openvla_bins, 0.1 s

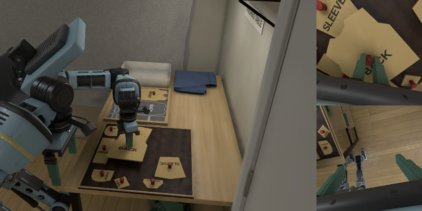R -244 153 741, -3 86 50, -7 50 -86, 110. L -122 157 1197, -2 86 51, 35 48 -80, 16. Base. Camera 809, 3 -86 -50

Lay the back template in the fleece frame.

128 128 128 128 128 128 255 132 116 143 127 145 137 0 128 128 128
